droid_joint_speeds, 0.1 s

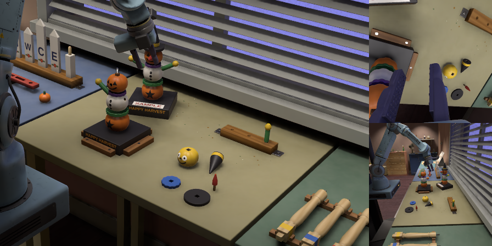R joints -32 27 -42 112 8 34 119, 567 -33 217, 31 -19 -93, 53 -78 33, 33. Torso joints 486. Camera -616 -949 817, 73 50 -46, 58 -81 5

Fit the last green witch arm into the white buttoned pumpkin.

[0.80, 0.30, 0.27, -0.34, 0.87, -0.20, 0.06, 0.47, 0.000]
